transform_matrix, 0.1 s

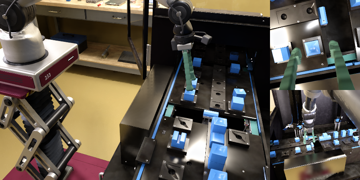R 684 95 261, 25 -1 -97, -1 -100 1, 63. Camera 714 -659 706, -26 79 -55, 95 31 0
matrix: 0.967 -0.007 0.255 0.684 -0.004 -1.000 -0.013 0.095 0.255 0.012 -0.967 0.261; gripper: 0.063

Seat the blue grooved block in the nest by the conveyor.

matrix: 0.967 -0.007 0.254 0.682 -0.004 -1.000 -0.014 0.044 0.254 0.013 -0.967 0.261
